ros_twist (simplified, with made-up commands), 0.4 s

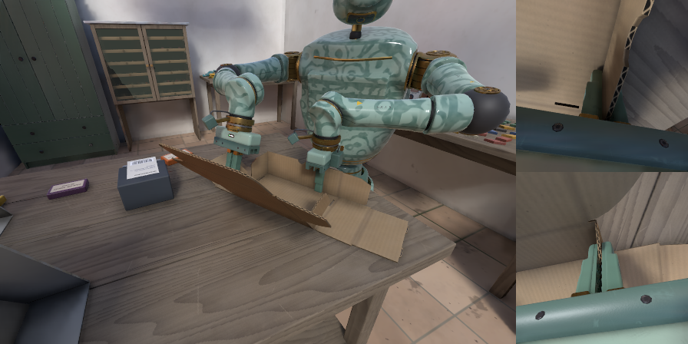R 679 -115 69, 30 -3 -95, -2 -100 2, 3. L 518 66 16, 0 0 -100, -100 4 0, 3. Base. Camera 1064 240 365, -72 -50 -48, -57 82 -1

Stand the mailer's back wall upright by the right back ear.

right_twist: {linear: {x: -0.065, y: 0.001, z: -0.013}, angular: {x: 0.01, y: -0.27, z: 0.00}}
right_gripper: {position: 0.003}
left_twist: {linear: {x: 0.000, y: 0.000, z: 0.000}, angular: {x: 0.00, y: 0.00, z: 0.00}}
left_gripper: {position: 0.000}
cmd_vel: {linear: {x: 0.000, y: 0.000}, angular: {z: 0.000}}
